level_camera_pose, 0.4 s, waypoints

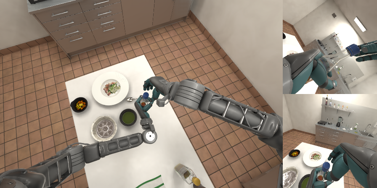R 32 524 204, -34 93 -12, -29 2 96, 40, tips 15 19 124, 21 75 125, 4 74 125, -13 75 122. L 33 635 246, 46 -4 89, 89 -1 -46, 1, tips 14 -13 124, 20 -28 97, 6 -29 89, -9 -30 85. Base. Head 11 69. Camera 981, 0 93 36, 100 0 0
R508631301466593488471502596040t500500500i500500500m500500500r500500500 L508659311546496589589499454001t500500500i500500500m500500500r500500500 B500500500 E500500

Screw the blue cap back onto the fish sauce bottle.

R506634301464593487471502596030t500500501i499498501 L508659311546496589589499454000t499496500i500504497m500501497r501502491
